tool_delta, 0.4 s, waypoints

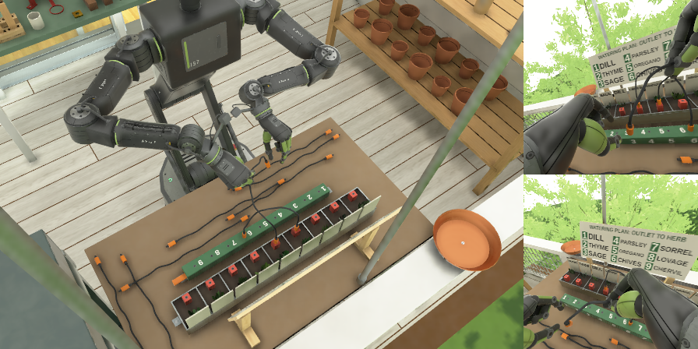R 2 1119 702, 47 82 33, 60 -2 -80, 0, tips 8 48 123, 19 42 122, 6 46 63, -10 43 56, -22 42 51. L 78 1193 810, 5 89 -45, -80 31 52, 14, tips 15 -26 125, 16 -68 126, 6 -44 74, -10 -41 66, -21 -39 60. Base. Camera 2206, 2 85 53, 100 -3 0

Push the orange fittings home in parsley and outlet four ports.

R499500500500500500500t512539477i508468476m500500499r500500500l500500500 L519516498493494497499t500500499i500500500m500500500r500500500l500500499 B500500500
